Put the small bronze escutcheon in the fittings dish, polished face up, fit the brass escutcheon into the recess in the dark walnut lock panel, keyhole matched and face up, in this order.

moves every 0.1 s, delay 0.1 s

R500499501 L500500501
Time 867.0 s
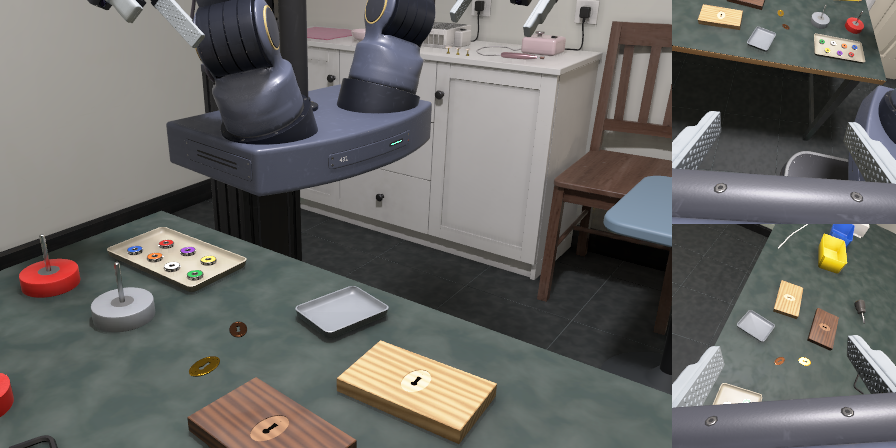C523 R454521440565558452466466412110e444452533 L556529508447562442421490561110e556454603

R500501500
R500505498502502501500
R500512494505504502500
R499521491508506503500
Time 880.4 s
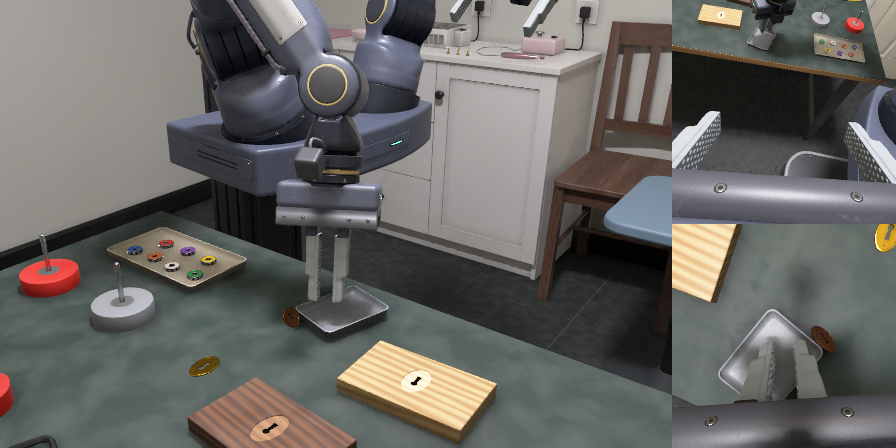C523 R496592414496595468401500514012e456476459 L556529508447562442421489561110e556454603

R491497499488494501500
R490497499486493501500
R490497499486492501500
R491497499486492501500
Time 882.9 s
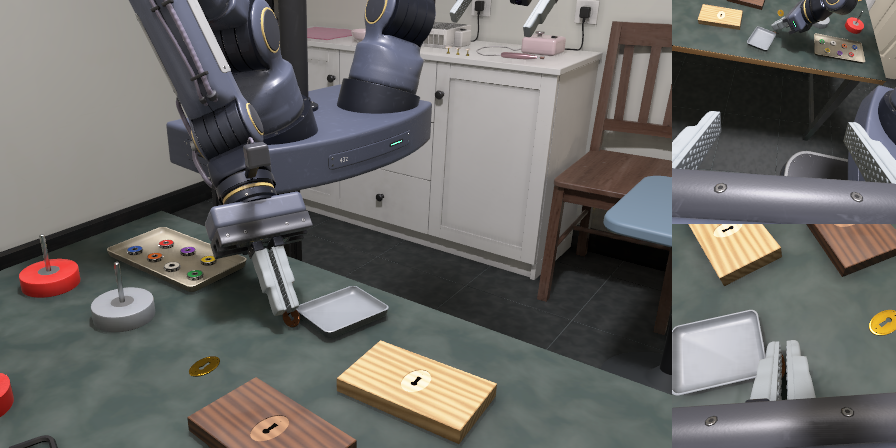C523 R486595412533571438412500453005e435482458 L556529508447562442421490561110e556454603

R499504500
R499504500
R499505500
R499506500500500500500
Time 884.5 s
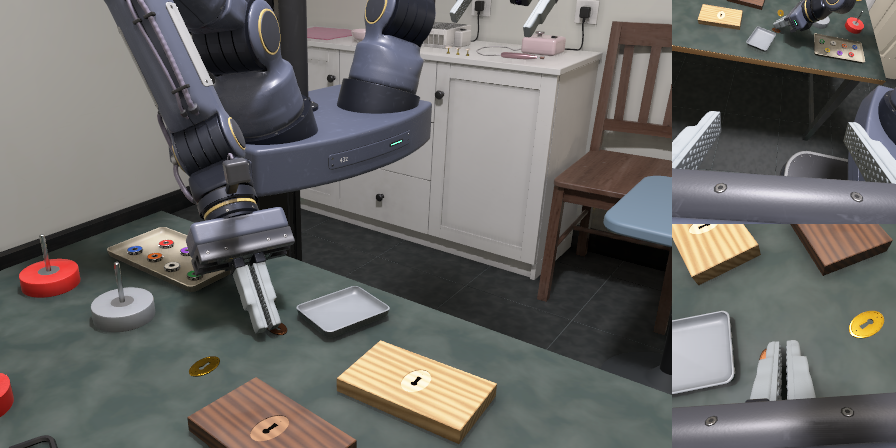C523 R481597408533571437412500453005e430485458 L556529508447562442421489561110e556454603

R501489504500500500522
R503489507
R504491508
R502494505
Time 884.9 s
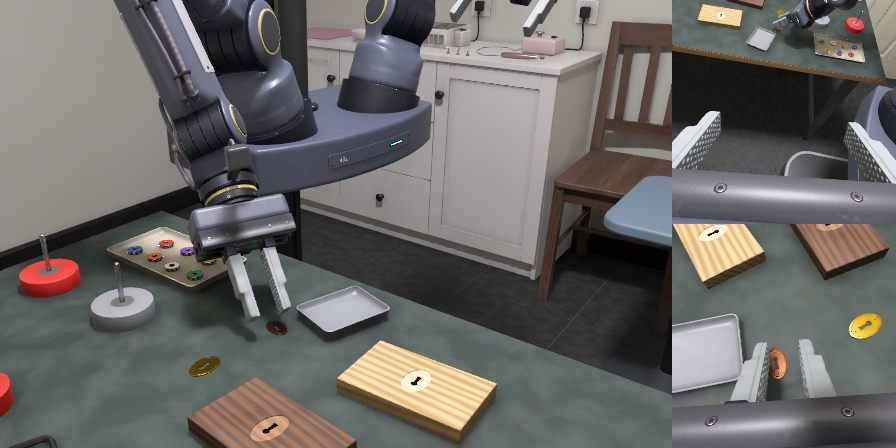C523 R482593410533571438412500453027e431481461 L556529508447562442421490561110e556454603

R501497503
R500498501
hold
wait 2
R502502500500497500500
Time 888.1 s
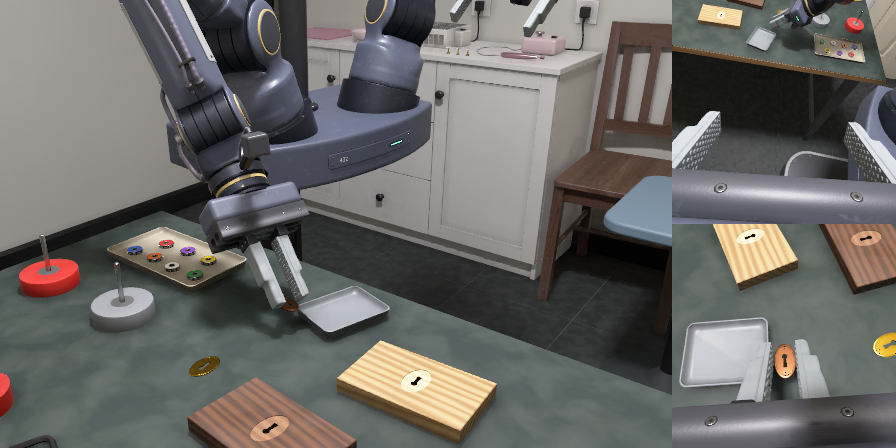C523 R487591411541571442419500442019e430481462 L556529508447562442421490561110e556454603

R505497502500502500500e510496499
R510494504500505500500e519492498
R517493506500508500500e527491496
R521495508500510500500e532493494
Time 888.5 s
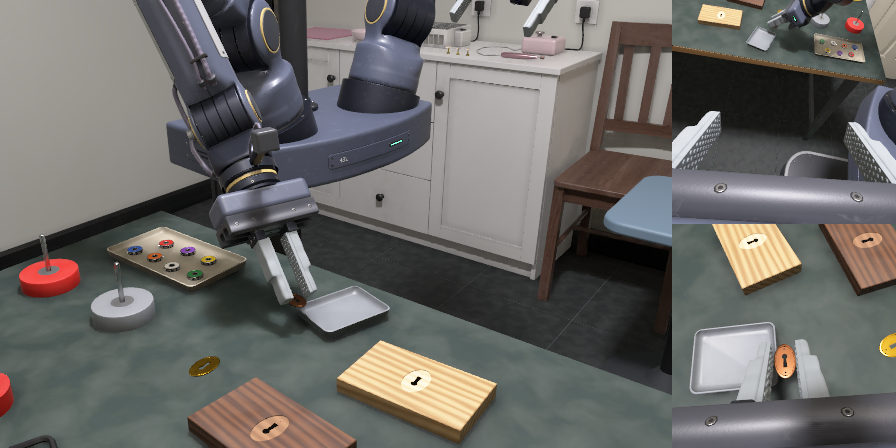C523 R492589412537571440415500448019e437478461 L556529508447562442421490561110e556454603

R523501508499511500500e533500489
R521508509500510500500e529508485
R516513507500506500500e522513484
R510514504
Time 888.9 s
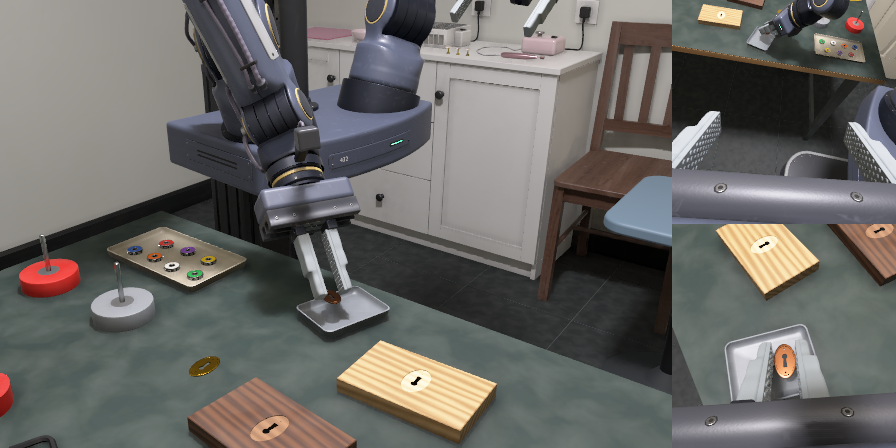C523 R500592415529571435409500459019e449480456 L556529508447562442421490561110e556454603

R506511503500501500500
R503507502
R502504502
R501503502500500500511
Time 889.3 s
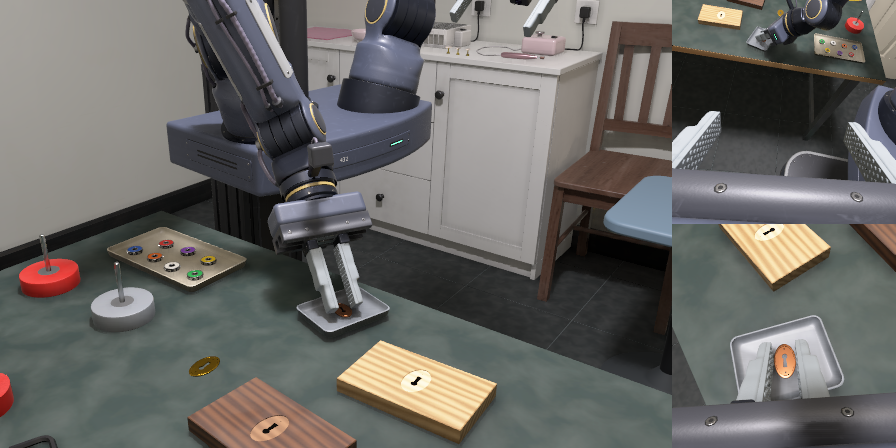C523 R502596416528571435408500460019e452484452 L556529508447562442421490561110e556454603

hold
R500500501
hold
hold
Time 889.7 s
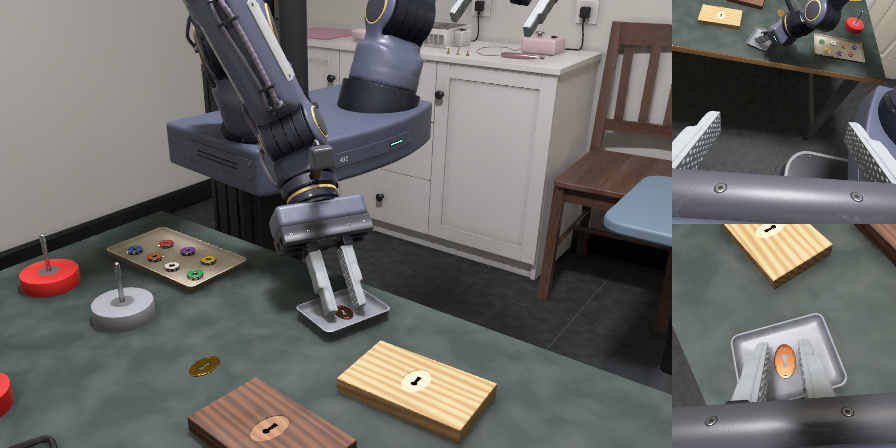C523 R503596416528571435408500461030e452485452 L556529508447562442421490561110e556454603

hold
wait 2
R498493499
R496486498501501500500
R491482496502505501500
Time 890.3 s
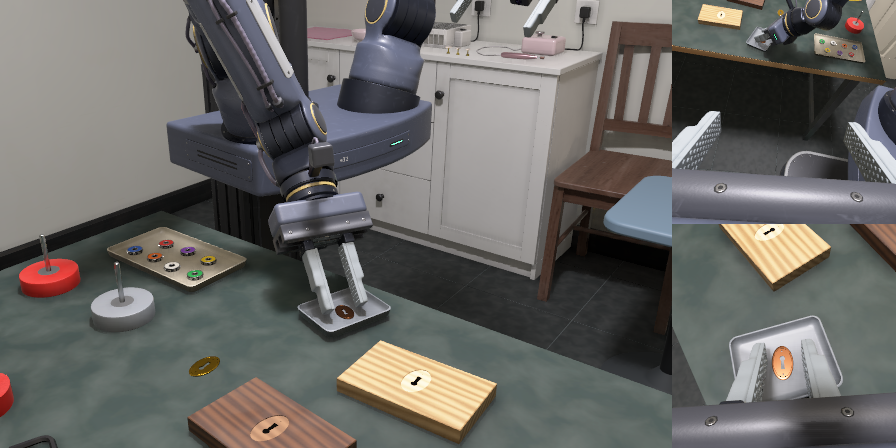C523 R502594415528571435408500461030e451482454 L556529508447562442421489561110e556454603

R487482493504509501500
R485487490506512501500
R484493490507514502500
R483496490508515502500
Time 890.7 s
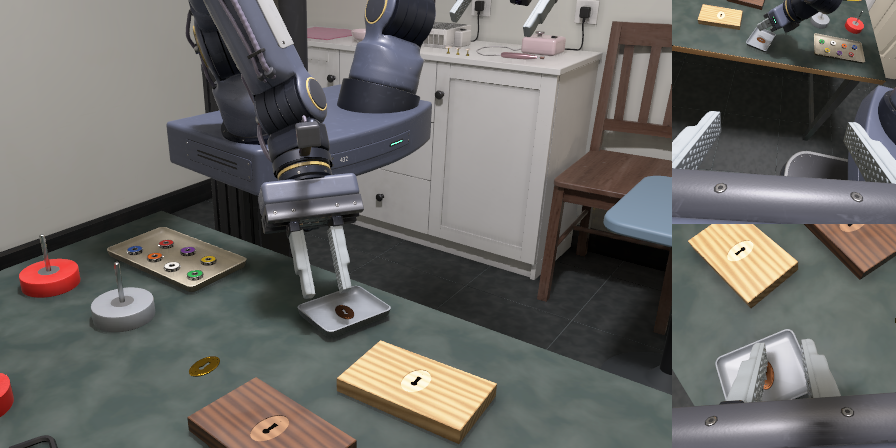C523 R496589411515577438403501477030e453474461 L556529508447562442421490561110e556454603

R483496491508515502500
R483496491508515501500
R483498491508515500500
R482499490508515500500
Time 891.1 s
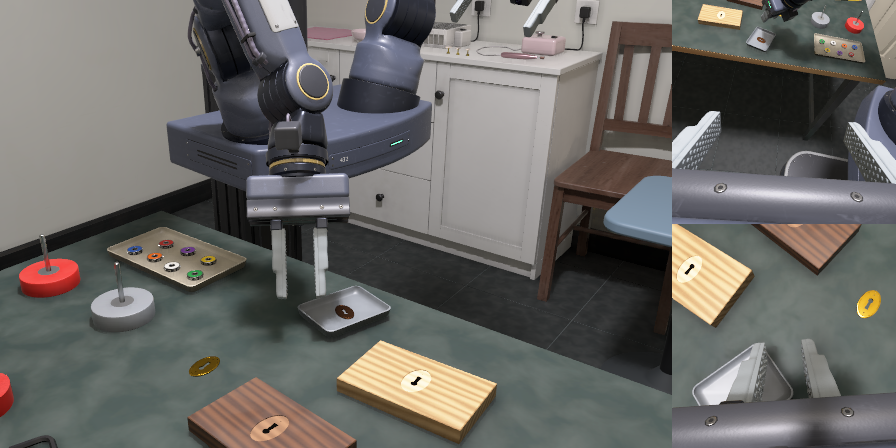C523 R488588407501584446400501499030e458471464 L556529508447562442421490561110e556454603

R482499490508515500500
R483500491508515499500
R483501492508515499500
R483501492508515498500
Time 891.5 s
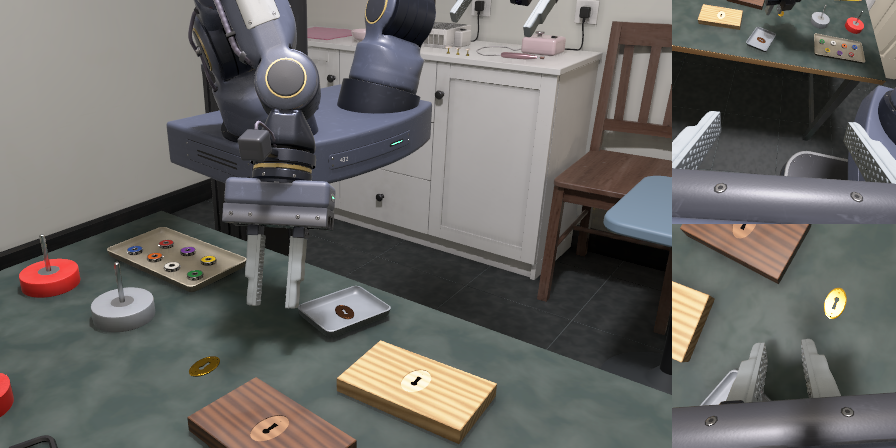C523 R481588402491590457402500522030e458472463 L556529508447562442421490561110e556454603

R483502492507515497500
R482502492507515497500
R482503492507515497500
R484504492507513497500
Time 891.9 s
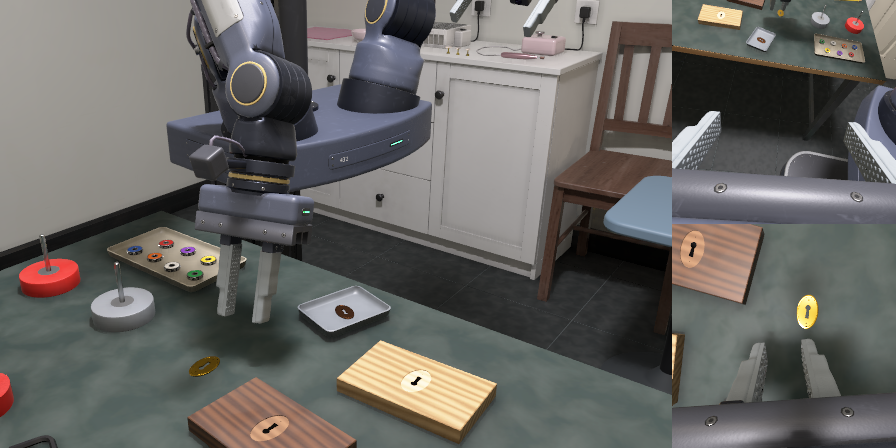C523 R474589398487594470410501543030e453475460 L556529508447562442421490561110e556454603

R486504492505511498500
R485506492503508498500
R486507493502505499500
R489506494
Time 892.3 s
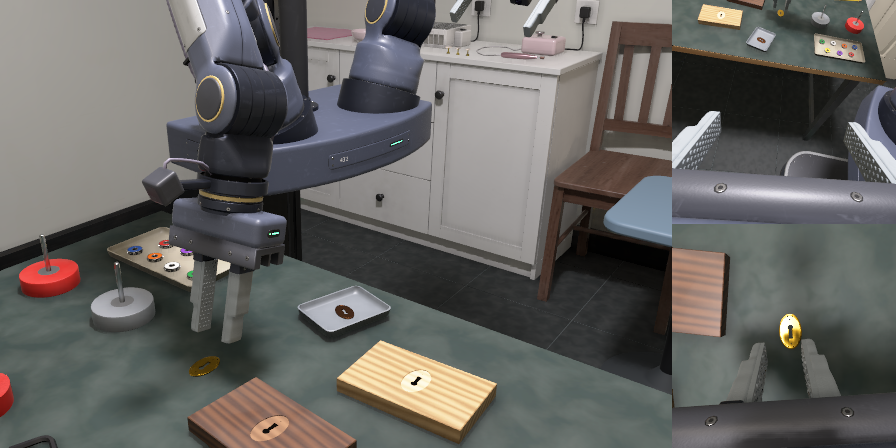C523 R467592394486596478416500554030e450480456 L556529508447562442421490561110e556454603

R494504497500501500500
R496502499
R497500500500500500500
hold
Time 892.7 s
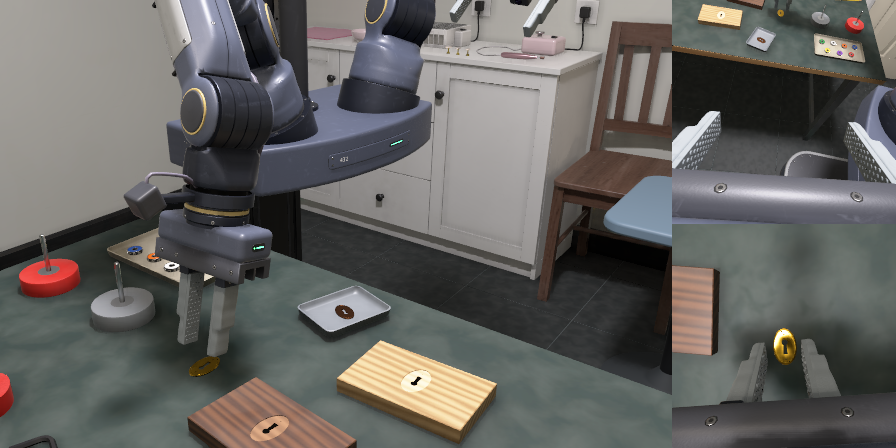C523 R465594393486597478416500555030e449481455 L556529508447562442421490561110e556454603

hold
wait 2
R499503499
R498507498
R498509498
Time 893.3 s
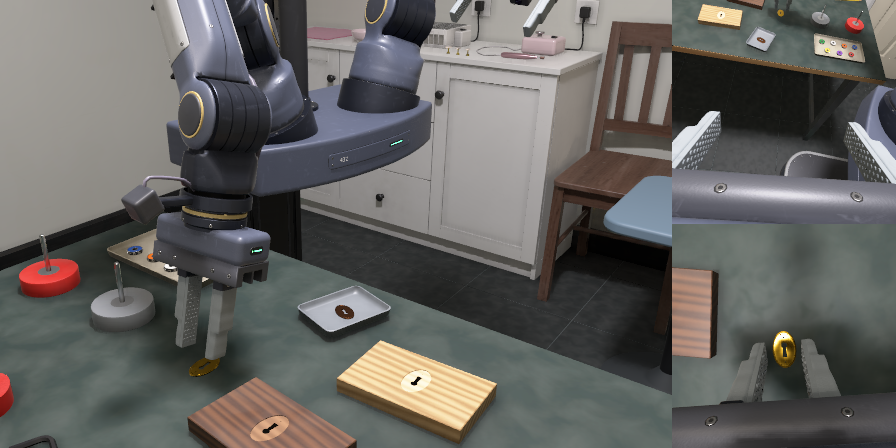C523 R465595392486597478416500555030e449482454 L556529508447562442421490561110e556454603

R499509498
R499507499
R500505501
R500503502
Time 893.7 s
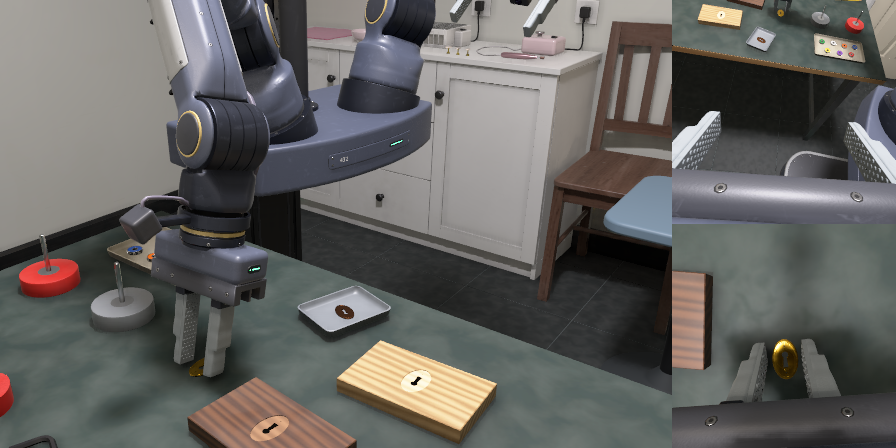C523 R465599391486597478416500555030e450485452 L556529508447562442421490561110e556454603

hold
R500501501500500500491
hold
hold
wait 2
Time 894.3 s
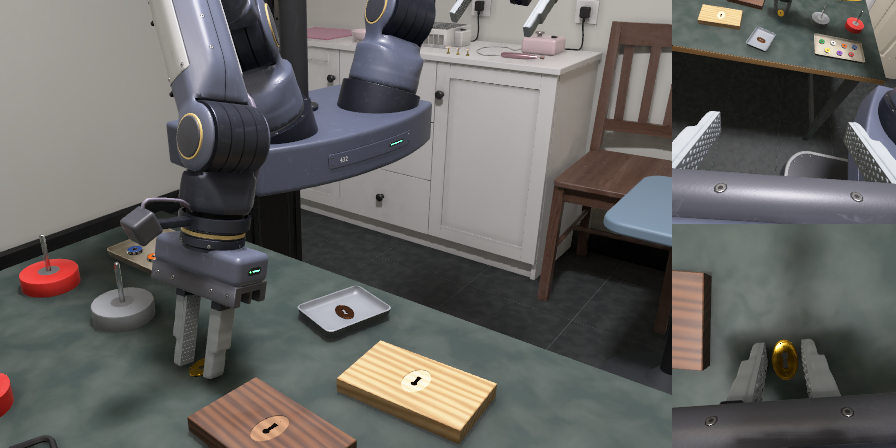C523 R465599391486597478416500555027e450485452 L556529508447562442421490561110e556454603

hold
R500500502
R500499502500500500497
R500495501
R501490500
R502486498
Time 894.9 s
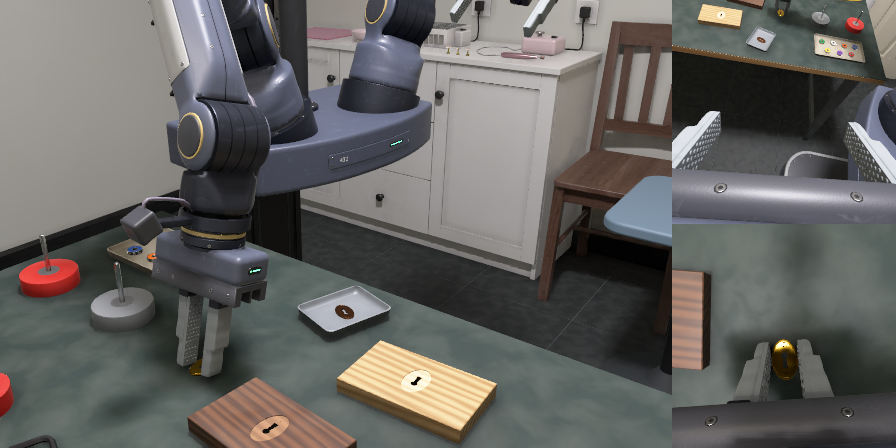C523 R465598391486597478417500555023e450484453 L556529508447562442421489561110e556454603

R503484496
R503486495
R504490495
R503495497
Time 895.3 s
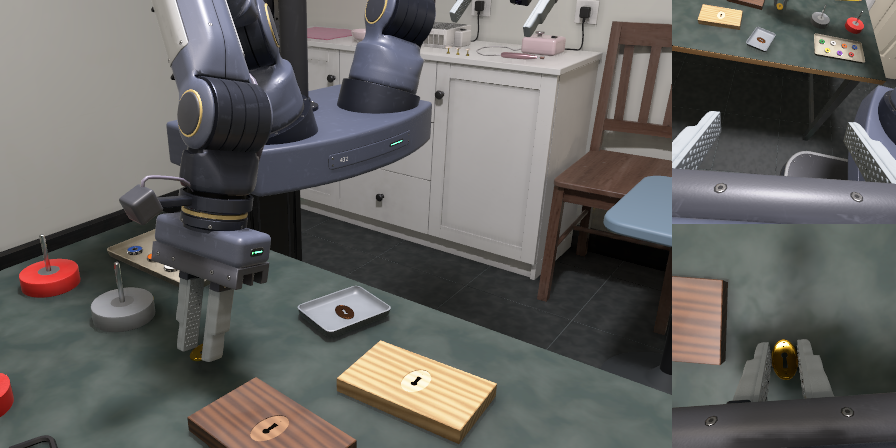C523 R466592389486597478416500555023e450482454 L556529508447562442421490561110e556454603

hold
R500499501
hold
hold
R504497497500501500500
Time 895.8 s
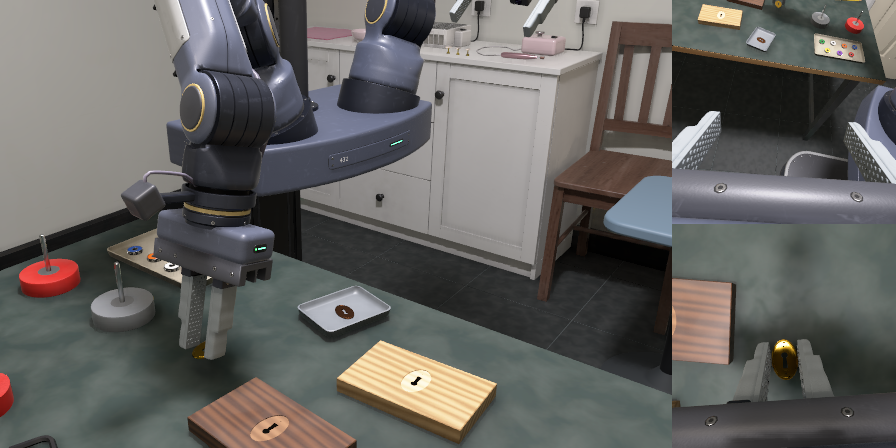C523 R467592388486597478416500555023e450483454 L556529508447562442421490561110e556454603

R510495492500502500500
R516494488500504500500
R520494483500505500500
R526495478500506500500
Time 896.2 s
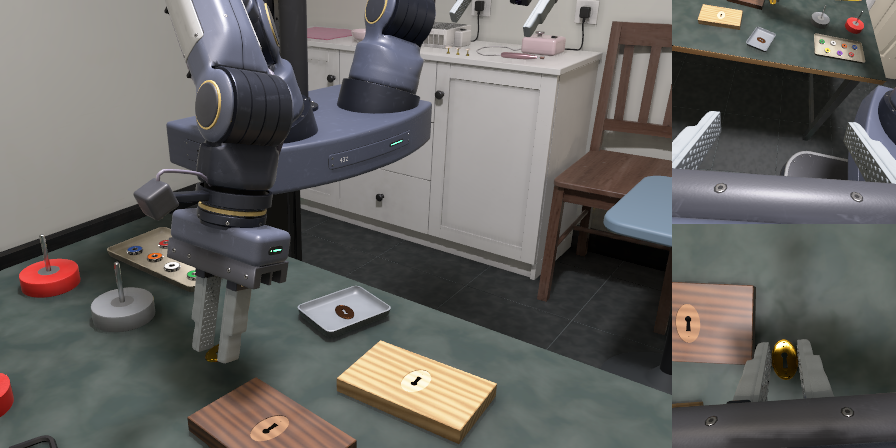C523 R473590383485597479420500559023e454486451 L556529508447562442421490561110e556454603

R528498477500507500500
R527501478499506500500
R522503481499505500500
R516504486
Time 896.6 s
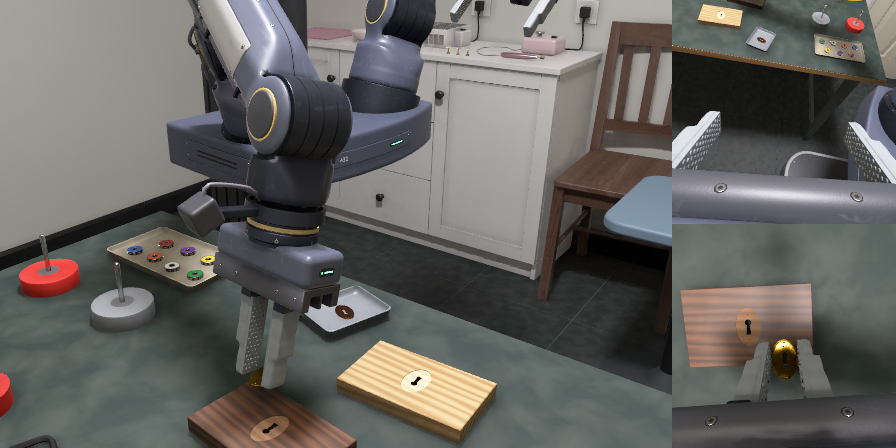C523 R485590373483597481425500567023e463495445 L556529508447562442421490561110e556454603

R513504491500502500500
R509503494
R505501496
R503500498
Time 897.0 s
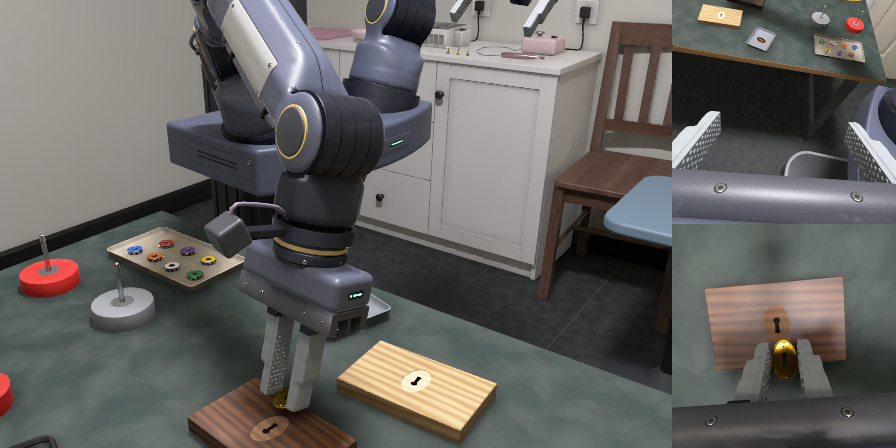C523 R489592369482597481427500568023e466500443 L556529508447562442421490561110e556454603

R502500500
R500500500499500500500
hold
hold
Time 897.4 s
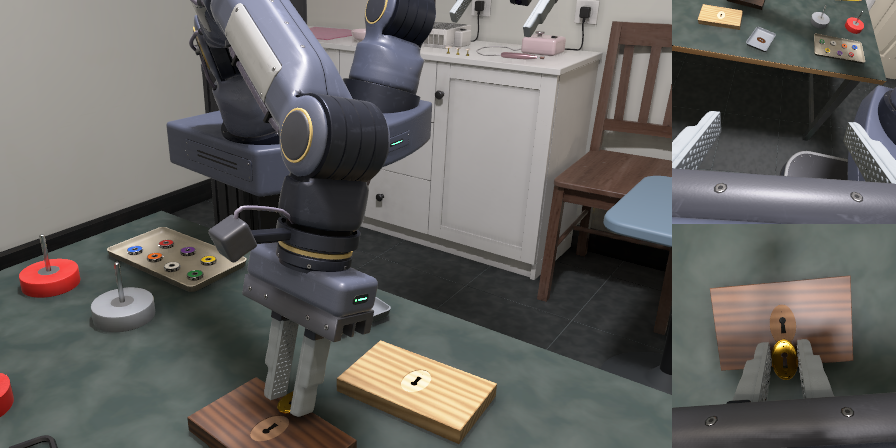C523 R489592369482596481427500568023e467501443 L556529508447562442421490561110e556454603

hold
R498499500501500498500
R496500497503500497500
R493501494504500496500
R492502493505500496500
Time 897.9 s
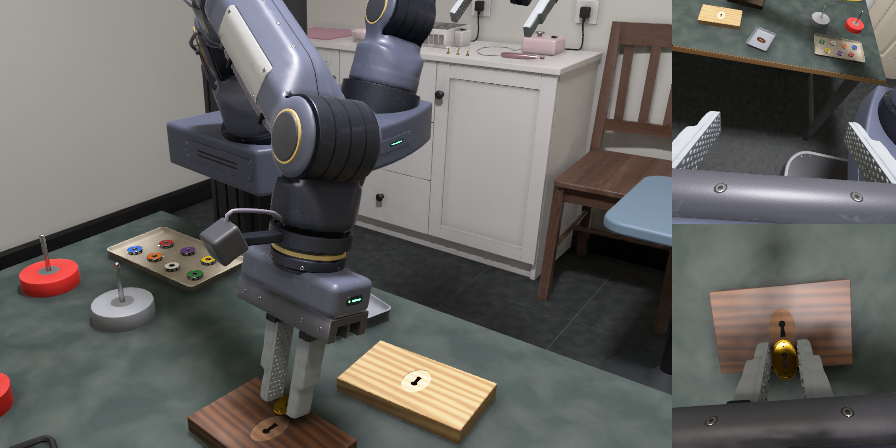C523 R488593368485598484427500568023e465504441 L556529508447562442421490561110e556454603

R492501493504500496500
R494502495503500496500
R496501497502500498500
R497502499501500499500
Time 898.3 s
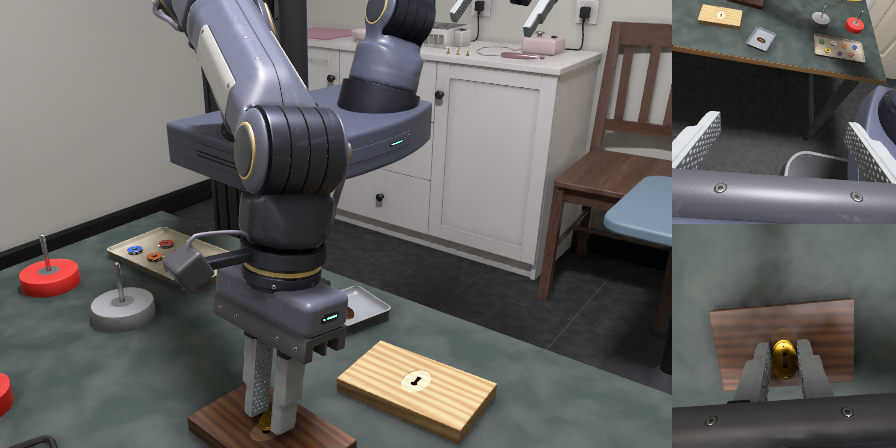C523 R485594365491599489427500568023e463509439 L556529508447562442421490561110e556454603

R499501500
R499501500e497506498
R499500500
R498500500
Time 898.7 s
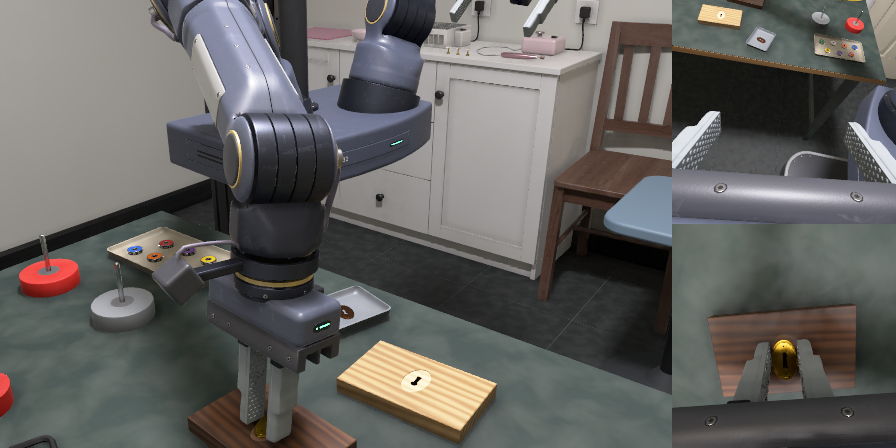C523 R485595364491599490427500568023e462511439 L556529508447562442421489561110e556454603

R499498500500500500500
R499499500501500500509
R499499500
hold
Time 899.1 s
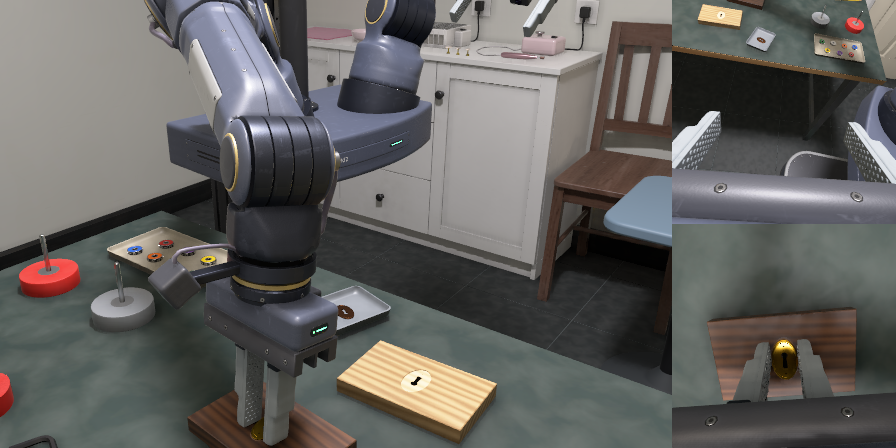C523 R484595363491599491427500568023e462513439 L556529508447562442421490561110e556454603

hold
hold
hold
R500492502499499500500
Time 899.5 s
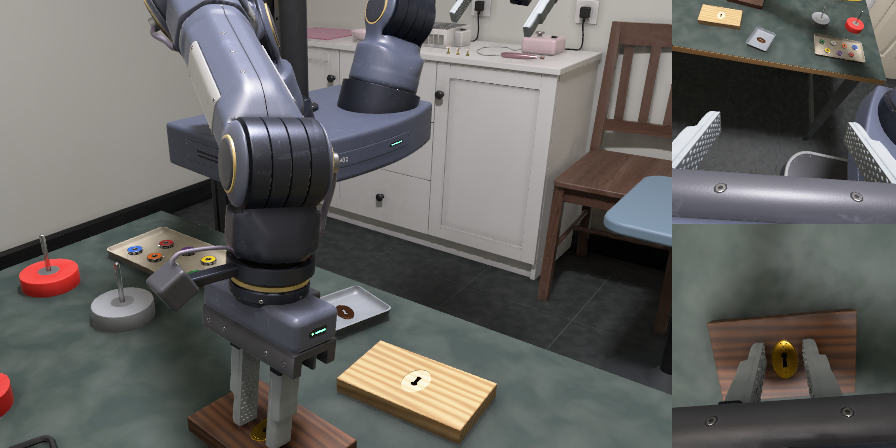C523 R484595363491599491427500568032e462513439 L556529508447562442421490561110e556454603

R500485503499499500517
R499478505497497502500
R499475509496494503522
R499473512494491504500
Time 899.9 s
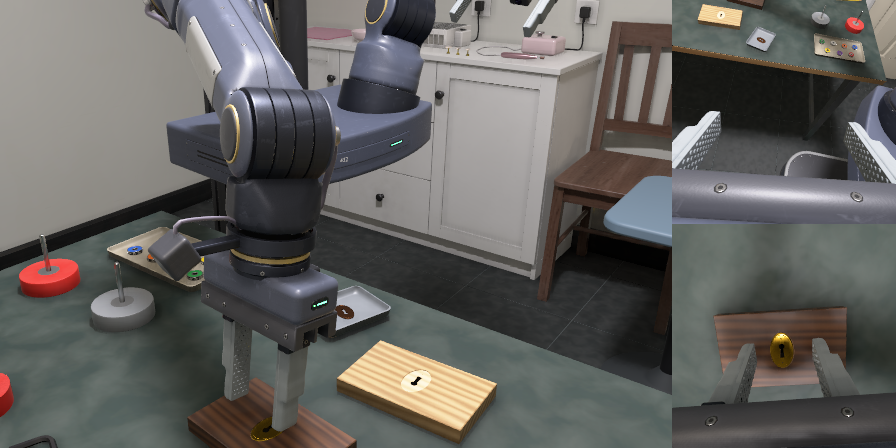C523 R484587365489599486423501564063e460504441 L556529508447562442421489561110e556454603

R499475514493489504523
R499475515493488504500
R499476515493489505517
R499479513494490504500
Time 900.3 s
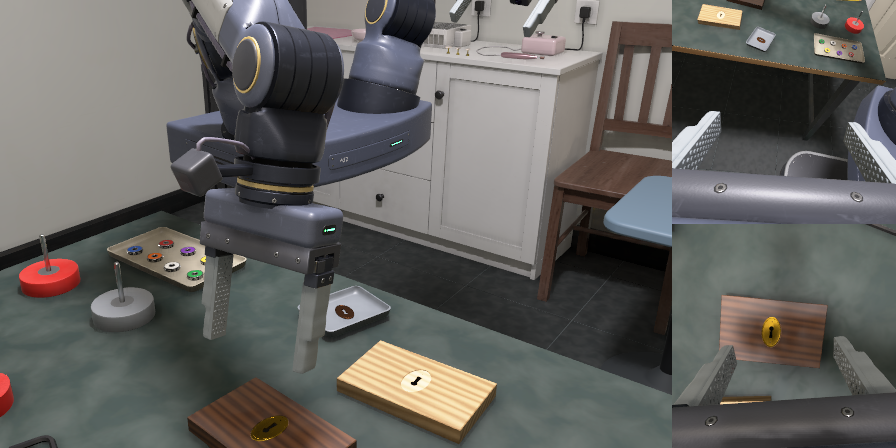C523 R483577371486595474413501550099e456488449 L556529508447562442421489561110e556454603

R499482511495492503508
R499486509496494503500
R499489508497495503500
R500492505498496501500
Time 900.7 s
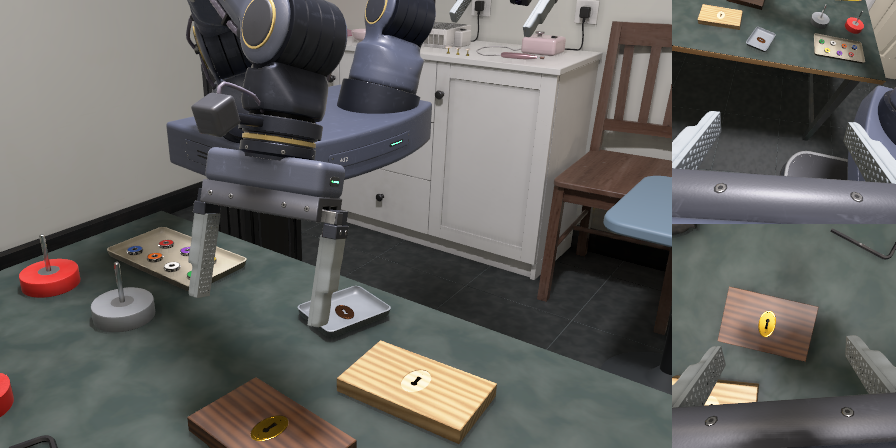C523 R483571375485593466409500541107e454481455 L556529508447562442421489561110e556454603

R500494503499498501500
hold
hold
hold
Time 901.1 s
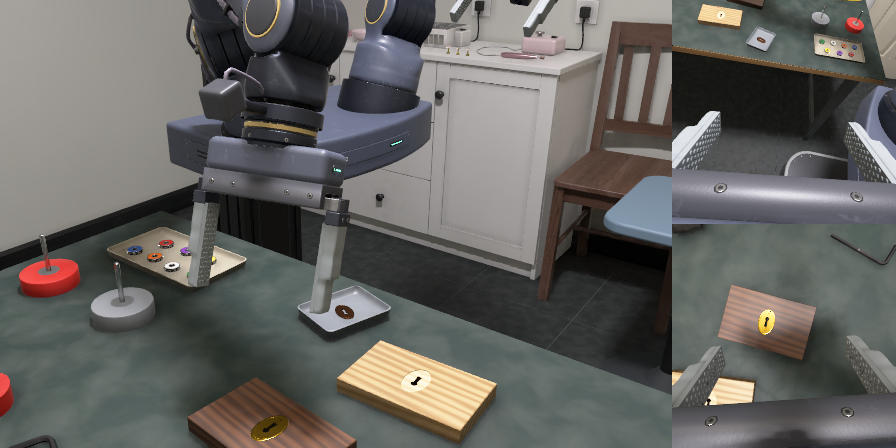C523 R483569375485592465408500539107e454480455 L556529508447562442421489561110e556454603

hold
hold
hold
hold
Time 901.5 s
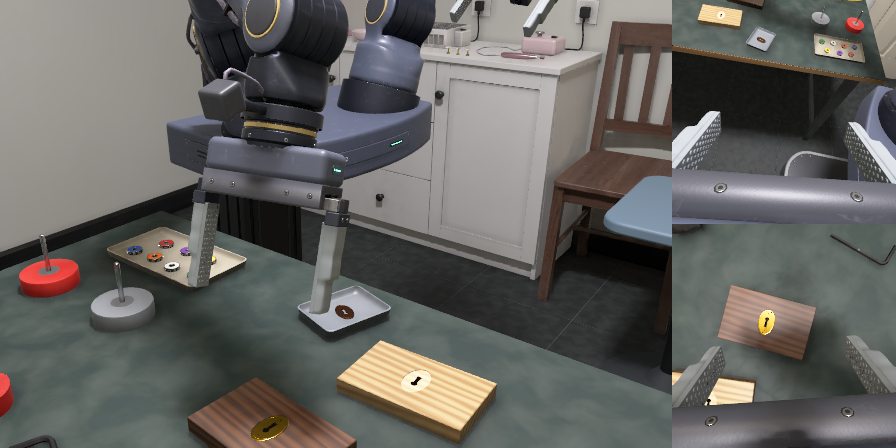C523 R483569375485592465408500539107e454480455 L556529508447562442421489561110e556454603

hold
hold
hold
hold
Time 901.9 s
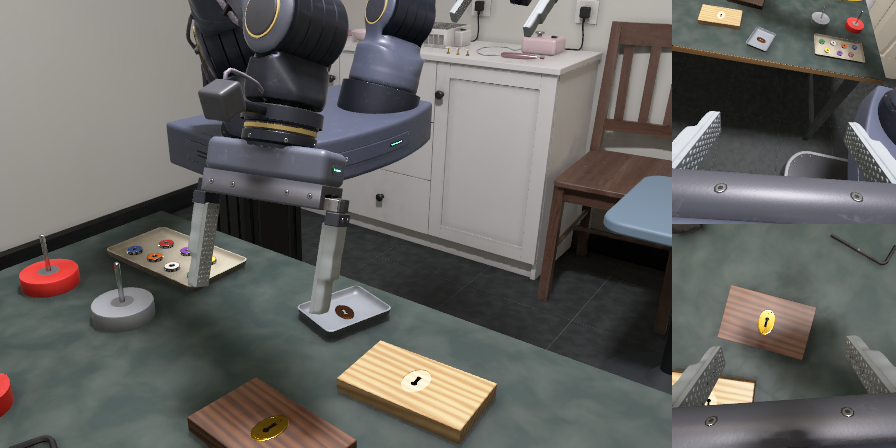C523 R483569375485593465408500539107e454480455 L556529508447562442421490561110e556454603

done
